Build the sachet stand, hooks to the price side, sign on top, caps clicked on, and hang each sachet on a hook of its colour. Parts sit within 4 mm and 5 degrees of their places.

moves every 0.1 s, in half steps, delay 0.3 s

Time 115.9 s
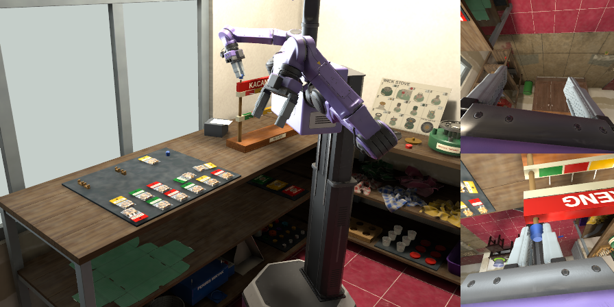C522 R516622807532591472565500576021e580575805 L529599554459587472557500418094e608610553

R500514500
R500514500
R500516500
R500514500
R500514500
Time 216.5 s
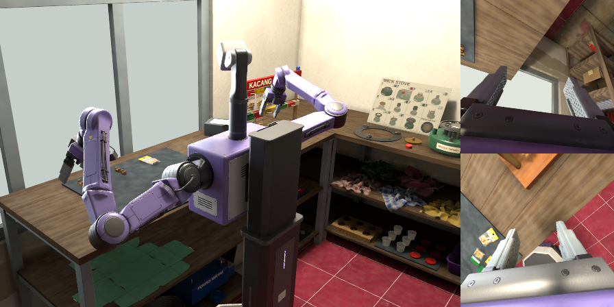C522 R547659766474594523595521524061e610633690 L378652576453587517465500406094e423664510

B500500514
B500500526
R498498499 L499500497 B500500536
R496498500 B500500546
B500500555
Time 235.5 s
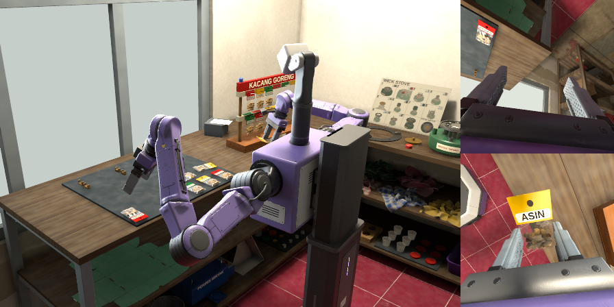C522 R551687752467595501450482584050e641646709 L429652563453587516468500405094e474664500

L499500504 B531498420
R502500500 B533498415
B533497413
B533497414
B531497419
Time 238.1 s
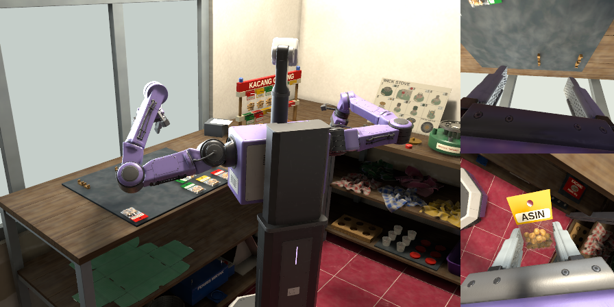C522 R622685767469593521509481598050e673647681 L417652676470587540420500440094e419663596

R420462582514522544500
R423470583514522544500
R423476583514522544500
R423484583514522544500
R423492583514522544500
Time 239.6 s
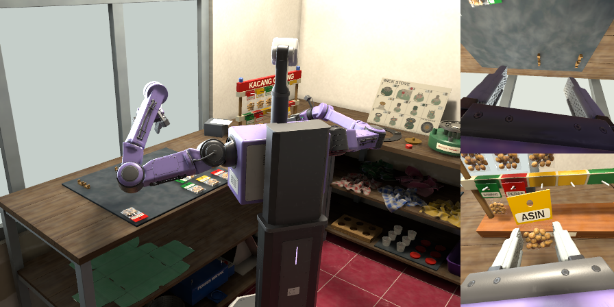C522 R576679815429533562563493577050e653666708 L417652676470587540420500440094e419663596

R442530560
R462520540503504503500
hold
hold
hold
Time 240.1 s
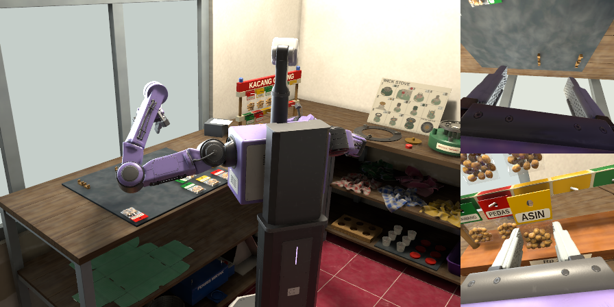C522 R562687831430518569570500571050e636676717 L417652676470587540420500440094e419663596

hold
hold
R490500509
R479502517500500502500
R471504525
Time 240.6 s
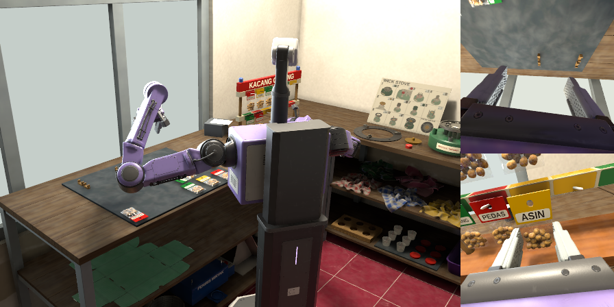C522 R561688832430517570571500571050e635677717 L417652676470587540420500440094e419663596

R469506528
R470508529
R473508527
R480506519
hold
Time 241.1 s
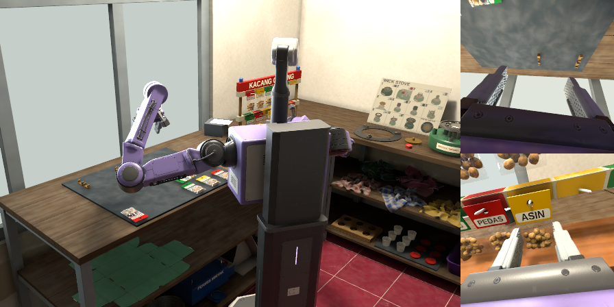C522 R556688836430517570571500571050e627678720 L417652676470587540420500440094e419663596

hold
hold
hold
hold
R500500500500500500511
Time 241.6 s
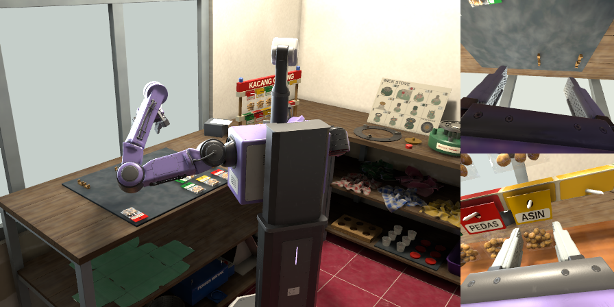C522 R554689839430517570571500571050e622677722 L417652676470587540420500440094e419663596

hold
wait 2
R503500497
R519494483
R537488463500498498500e569492480
R543482439500494492500e598480469
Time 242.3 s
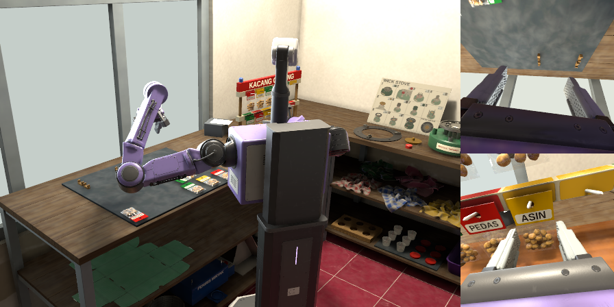C522 R554689839430517570571500571061e622677722 L417652676470587540420500440094e419663596

R537482422500486484500e603466466
R516488416502480473500
R496498419500474465500
R481504424499470461500
R477508427501468459500
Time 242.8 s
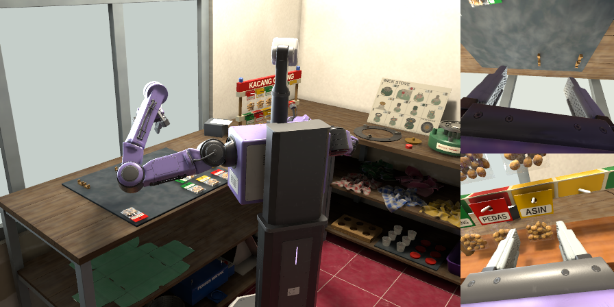C522 R561686828428521566567495574061e638673717 L417652676470587540420500440094e419664596

R476508430501468459500
R478508429501470459500
R478506429501470459500
R478508429501470459500
R478508431501470459500
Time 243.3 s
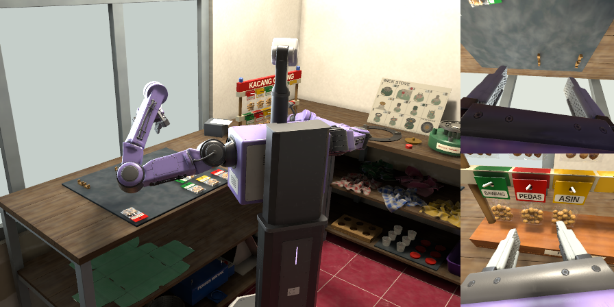C522 R557687815425539553549480585061e645665715 L417652676470587540420500440094e419664596

R480508431501470459500
R480506431499470459500
R480506431499470459500
R480506431501470459500
R480506431501470459500
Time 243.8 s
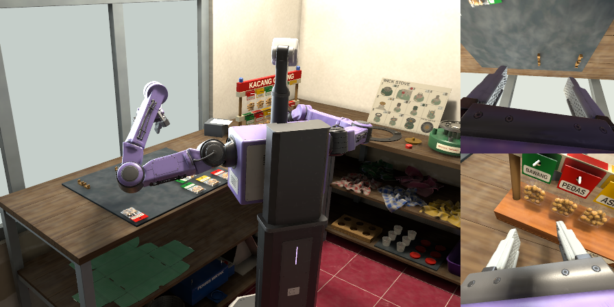C522 R553689801430559539524468592061e646659716 L417652676470587540420500440094e419663596

R482506432501470459500
R485504434501472461500
R487504443500474465500
R489502453500480471500
R494502473500486482500
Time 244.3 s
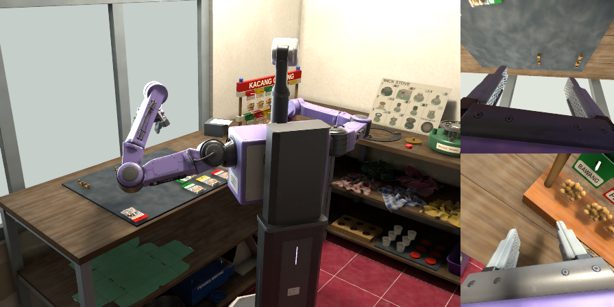C522 R549690787442577526495465594061e644652718 L417652676470587540420500440094e419663596

hold
hold
R500500498
hold
hold
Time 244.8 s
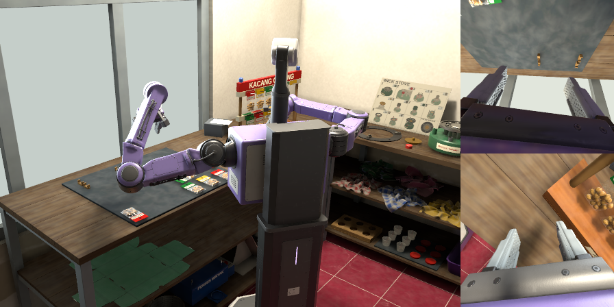C522 R547691780452585520479466592061e641649719 L417652676470587540420500440094e419664596

B500500502
B500500506
B501500513
B502500521
B502500529
R498500500 L498500498 B502500536
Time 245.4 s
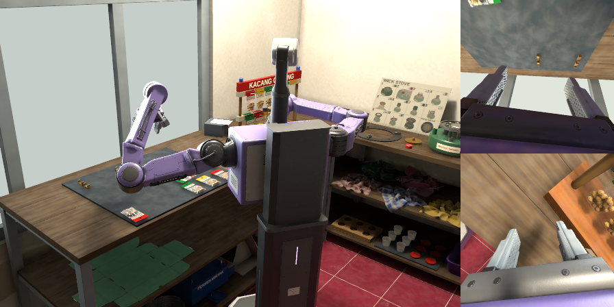C522 R545691780452586520478467592061e640649721 L416652674469587539421500439094e419664594

B503500543
B504500549
R498500500 B504500555
B504500560
L500500498 B505500566
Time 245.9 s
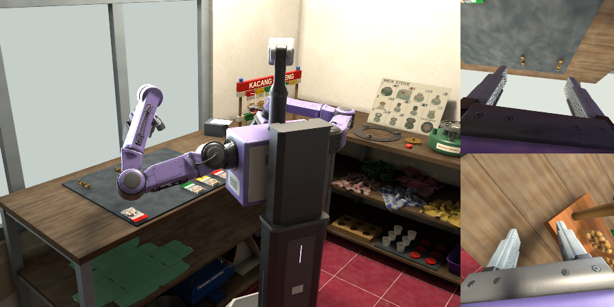C522 R524691779450585513466467588061e626649733 L410652657464587535430500429094e424664579

B506500571
R498500500 L500500498 B506500576
B506500580
B506500583
B506500586
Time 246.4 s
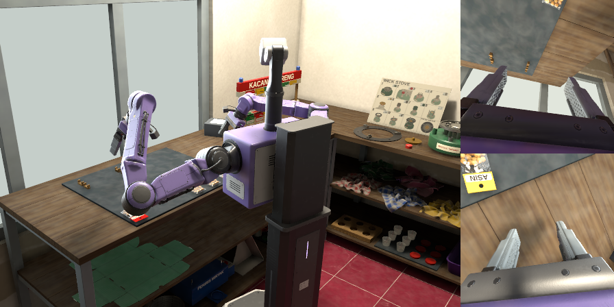C522 R487691771448586501446467578061e597649750 L405652626457587526448500414094e436664553

L501500498 B506501589
R501500498 B507501591
B507501592
B507501591
B506501592
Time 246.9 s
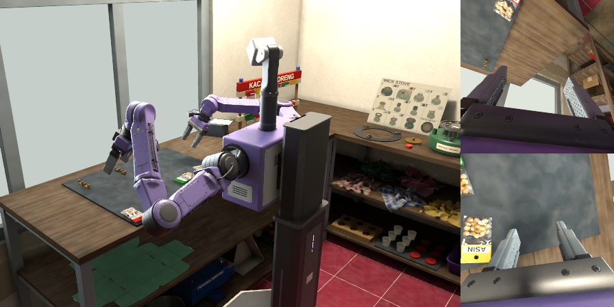C522 R444691748450586486426467558061e555649760 L409652585451587512476500403094e461664525

R500498500 B507501591
B507501590
B507501587
B506501584
B505501581
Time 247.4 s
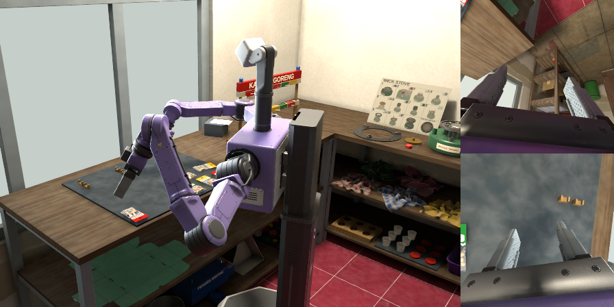C522 R408691711457586471411467532061e509649758 L427652545450587496508500400094e495664504

B505501577
B505501573
R501500502 B505501569
L498500501 B505500564
B504500558
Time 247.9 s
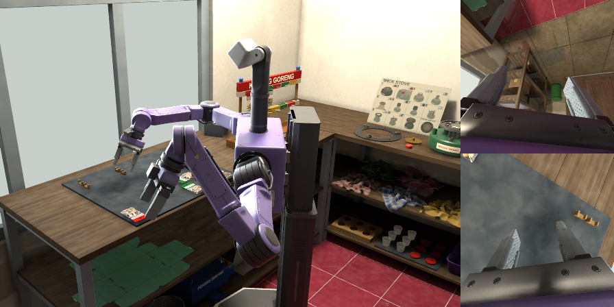C522 R388691670467586460406467506061e472649744 L452652516453587482535500406094e528664496

B504500551
R501500502 L499500503 B503500545
B503500538
B502500532
R501500502 B502500525
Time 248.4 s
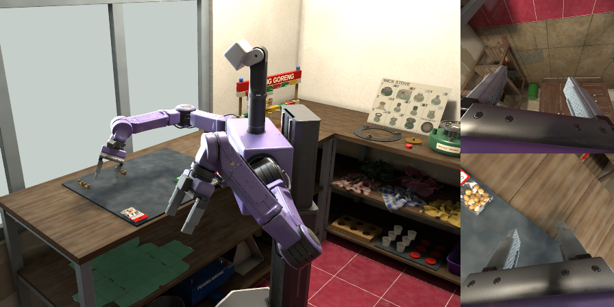C522 R381691639476586454407467487061e449649728 L473652501458587474553500415094e553664496

B501500517
R501500504 L498498500 B501500509
hold
hold
hold
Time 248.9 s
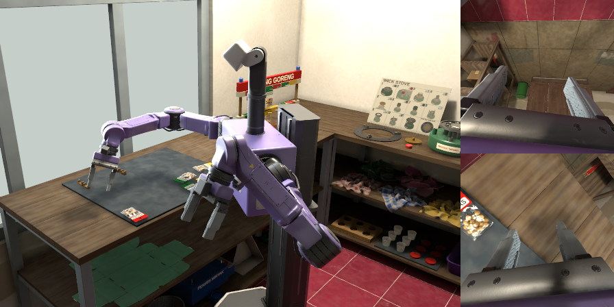C522 R380691627479586453408467480061e441649721 L483652496460587470560500420094e562664498

hold
R512504497508494500500
R526508496516490500500
R543512492525482500500
R553514491531478501509
R561516490537476499500
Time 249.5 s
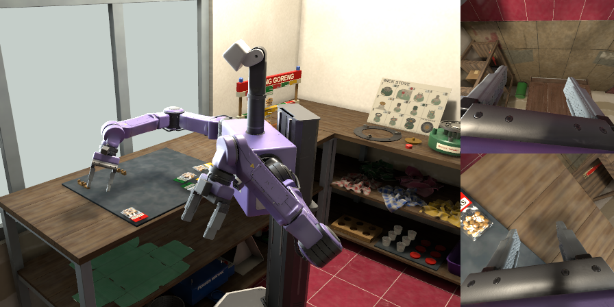C522 R380691627480586454408467478061e440649720 L482652496460587470560500420094e562663498

R563516489539474501504
R562516491539474501500
R562516491539474501500
R562516491539474499500
R562514491539474499500
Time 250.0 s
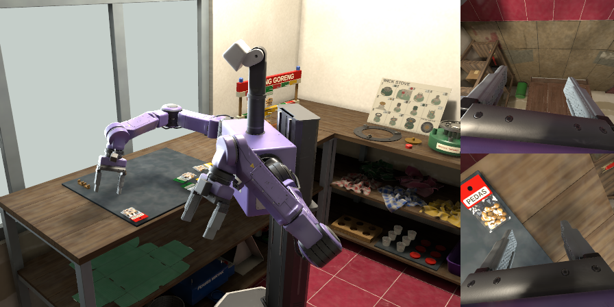C522 R391694625485595472413474458074e438643715 L482652496460587470560500420094e562663498

R562514491539474499500
R560514492539474501500
R558526492537476501500
R550538492533478500500
R536552496523486501500
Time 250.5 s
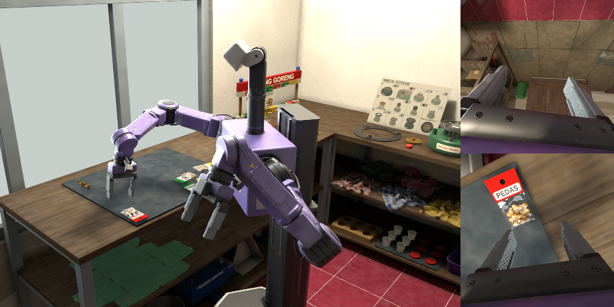C522 R404697623488599495423488437074e435637705 L482652496460587470560500420094e562663498

R520556497512492499500
R508544500
hold
hold
hold
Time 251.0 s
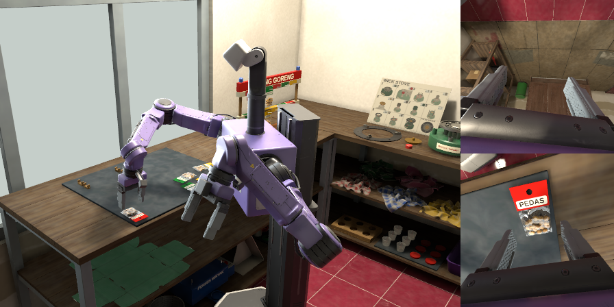C522 R412706622487598512431500428074e433636697 L482652496460587470560500420094e562663497

hold
hold
R498512500
R498526499502500500500
R498536499e494524493
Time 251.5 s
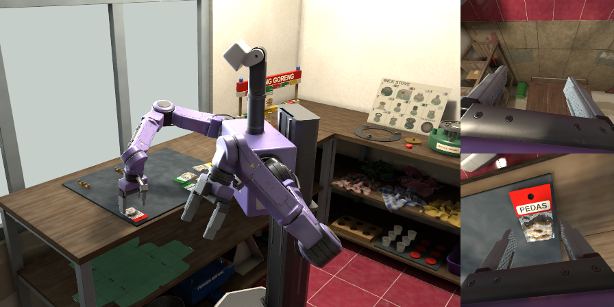C522 R412708622487599512431500428074e433637697 L482652496460587470560500420094e562663498

R500534498
R500524500
hold
hold
R500502500500498500474
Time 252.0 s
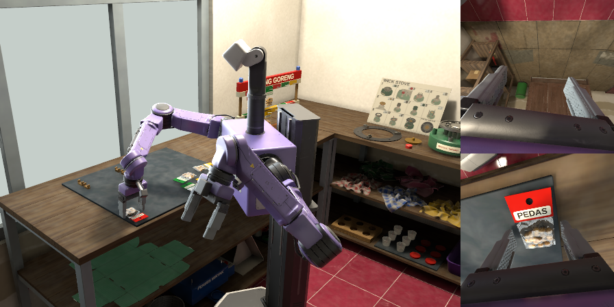C522 R411713622488598513431501428074e432640696 L482652496460587470560500420094e562663498

hold
hold
hold
R500496500
R500474502498502500500
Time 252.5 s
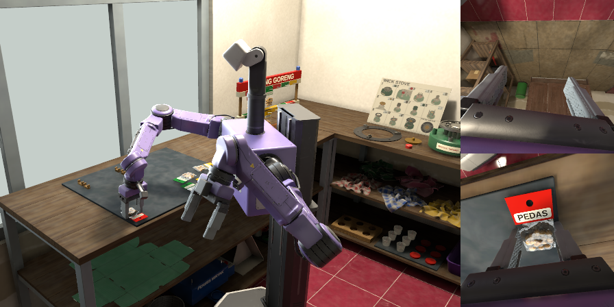C522 R411714622488598513432501427051e432640696 L482652496460587470560500420094e562663498

R499446506
R499418523493508504500
R498402542487514507500
R497402564480522509500
R497410581474528510500
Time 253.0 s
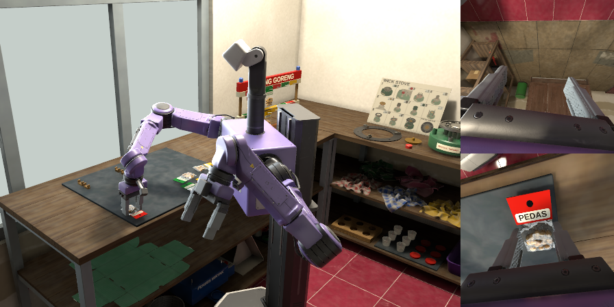C522 R411707623487599511431499428050e433637698 L482652496460587470560500420094e562663498

R495416592470530513500
R494420596470532513500
R494420596470532513500
R494422596470532513500
R494422596470532513500
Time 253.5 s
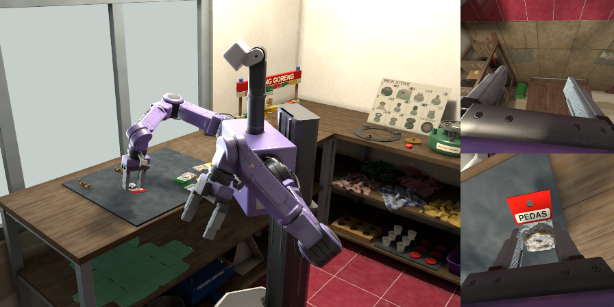C522 R410689638480598497420482443050e443634721 L482652496460587470560500420094e562663498

R494422598470532513500
R492420596470532511500
R494424594470532511500
R493434582474528510500
R495448565480522509500
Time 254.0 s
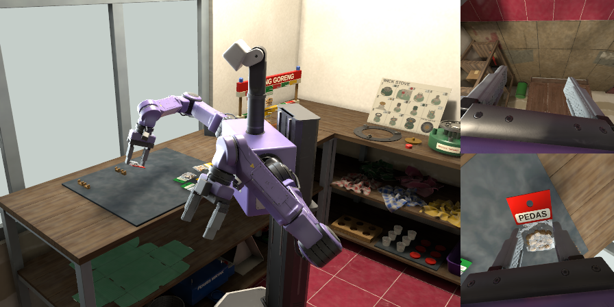C522 R409673657469593482413464467050e461639742 L482652496460587470560500420094e562663498

R495466540
hold
hold
R500500502
hold
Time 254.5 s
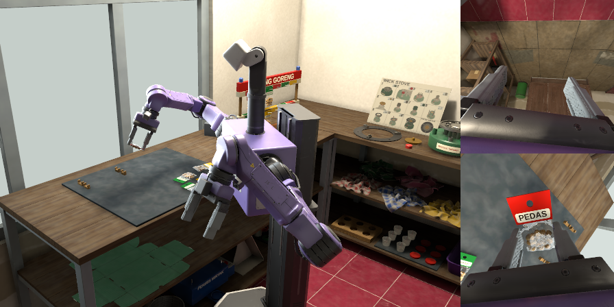C522 R408663669461588474412456484050e473645749 L482652496460587470560500420094e562663498

hold
B499500498
B495500489
R500500500 B490500476
L500498502 B484501461
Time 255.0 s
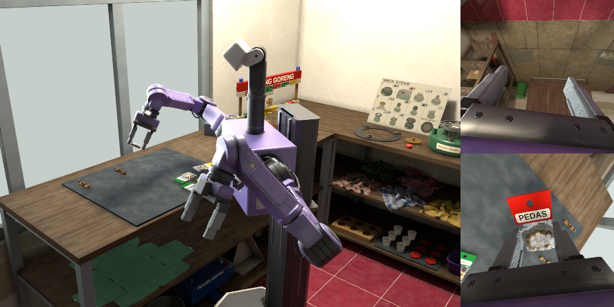C522 R409663670461588475411456485050e473645749 L482652496460587470559500420094e562663498

R503498505 B480501450
B475501439
L501500502 B472502432
L501500502 B468502424
R503498503 L501500502 B467502420
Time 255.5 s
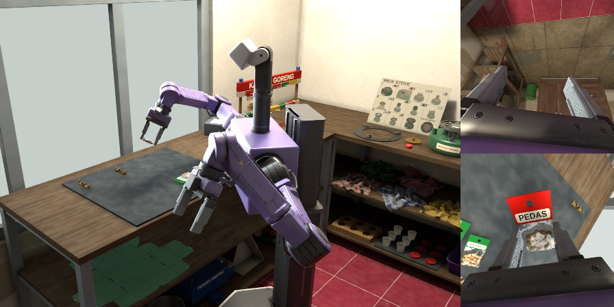C522 R423663689458588480410456497050e498645759 L472652507456587476548500412094e552663497

B466503418
R503500501500502500500 L500500500 B466503416
R500500500 B466503420
B468502426
B471502432
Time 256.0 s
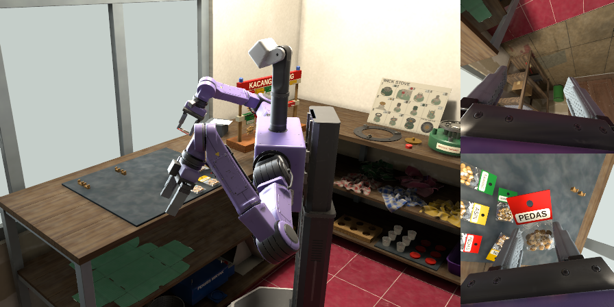C522 R461663722454588493413456522050e553645767 L457652533451587489521500402094e530663501

R497500497 B475502440
B480501450
L498502499 B485501463
B490501476
R496500499 L498502496 B495500488
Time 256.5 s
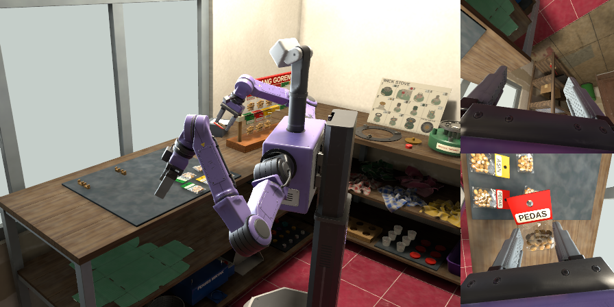C522 R498663739453588504421456542050e597645762 L451652556450587501499500400094e515663508

R496500499500498500500 L501500496
L500500497
hold
hold
hold
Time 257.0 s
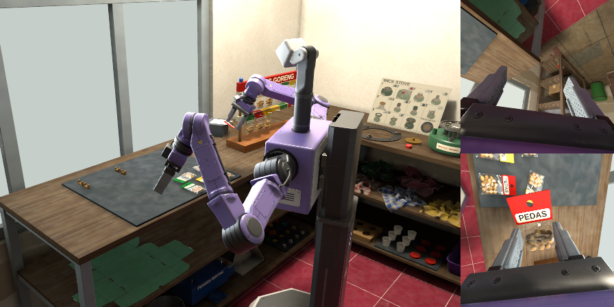C522 R505663741454588506422456545050e605645760 L451652560450587503494500400094e513663510

R517498520496500509500
R535494544490502517500
R559490571484504528500
R576488589479504532500
R583488599475508536500
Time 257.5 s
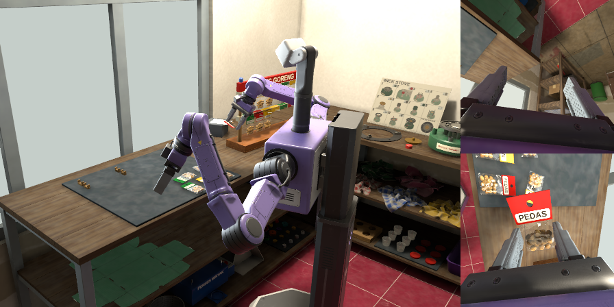C522 R506663743451587504424454546050e609647759 L450652560450587503494500400094e513663510

R584488602474512535500
R584488602472518534500
R582486601472522534500
R582488598472524531500
R577488597472526531500
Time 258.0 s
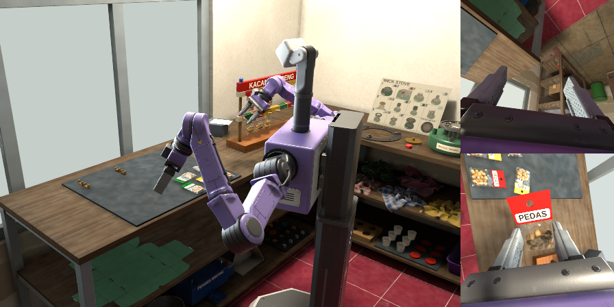C522 R522661762431573495439447558050e629664747 L451652560450587503494500400094e513663510

R575488593472528527500
R572488591472532527500e519534464
R570490590474534525500
R569490589476536525500
R567490585476536525500
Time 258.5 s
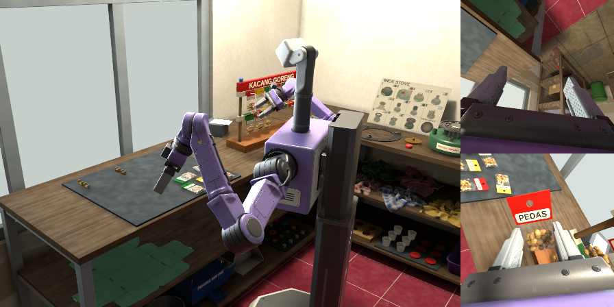C522 R538658781417556496462450578050e636674738 L451652560450587503494500400094e513663510

R565490583478538523500
R563490579478538523500
R561490578479538522500
R560490577479540522500
R558492576482540521500
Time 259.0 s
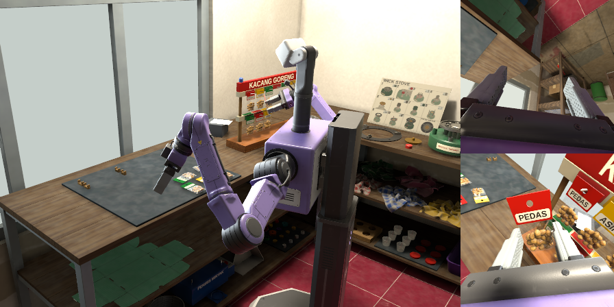C522 R551656798409541510492460591050e637680733 L451652560450587503494500400094e513663510

R558492573482542521500
R556492572484542521500
R556492569484542521500
R556492569484542521500
R554492568484542521500
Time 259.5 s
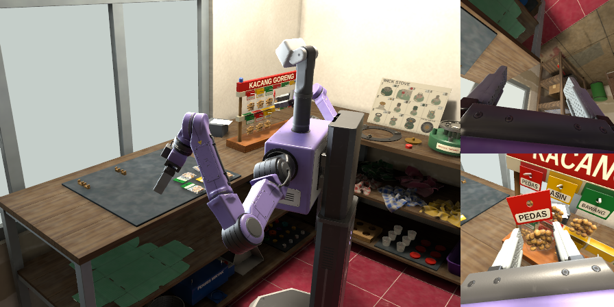C522 R563654813410530530523474594050e636684731 L451652560450587503494500400094e513663510

R554492568486544522500e498510493
R554494565487544520500e498510493
R549494564488544519500
R536500572490542517500
R516506579491536516500
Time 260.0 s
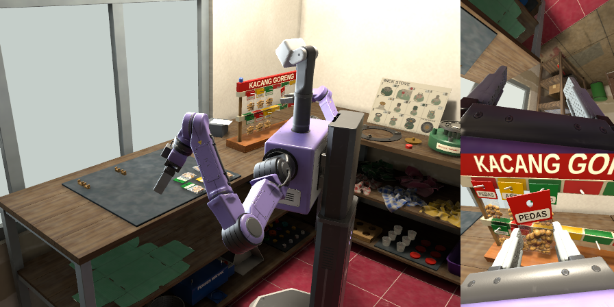C522 R574653827418522553552489585050e635687730 L451652560450587503494500400094e513663510

R490512577493526512500
R471514566497516508500
R472510541
hold
R494502505
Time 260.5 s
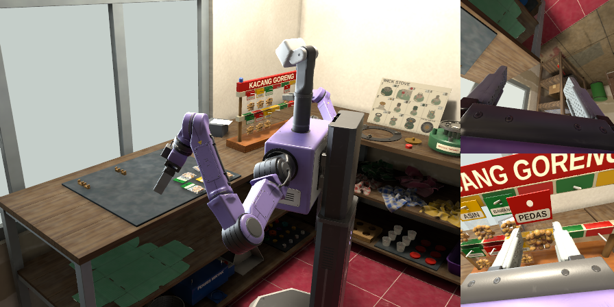C522 R577654842430518569570500571050e631687733 L451652560450587503494500400094e513663510

hold
hold
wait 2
R492500507
R485502514
R477504520
